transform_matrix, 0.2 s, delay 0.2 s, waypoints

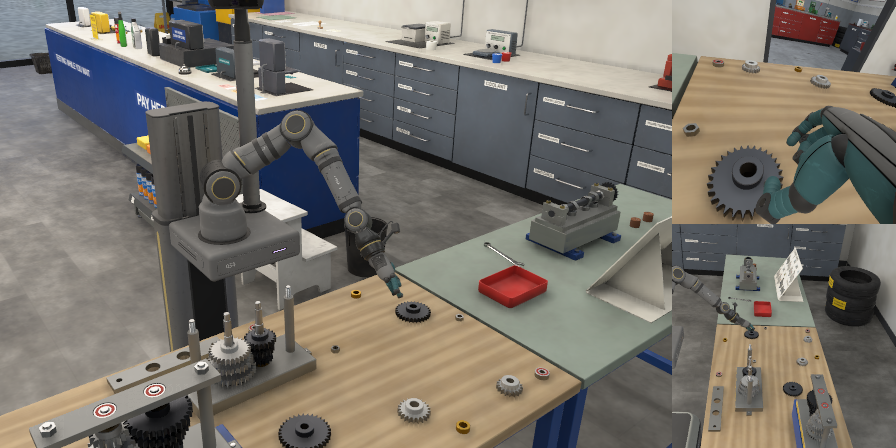R 543 256 885, 31 43 -85, 81 -59 0, 26, tips 13 13 90, 13 66 91, 5 36 63. Base. Camera 1614 -727 1733, -74 53 -41, 59 81 0
matrix: 0.497 0.809 0.314 0.543 0.687 -0.587 0.427 0.256 0.530 0.003 -0.848 0.885; gripper: 0.026; thumb: 0.013 0.013 0.090; index: 0.013 0.066 0.091; middle: 0.005 0.036 0.063
base: 0.000 0.000 0.000

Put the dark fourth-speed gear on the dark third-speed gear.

matrix: 0.506 0.802 0.317 0.545 0.682 -0.597 0.422 0.258 0.528 0.003 -0.849 0.882; gripper: 0.027; thumb: 0.013 0.012 0.090; index: 0.013 0.067 0.091; middle: 0.005 0.036 0.062
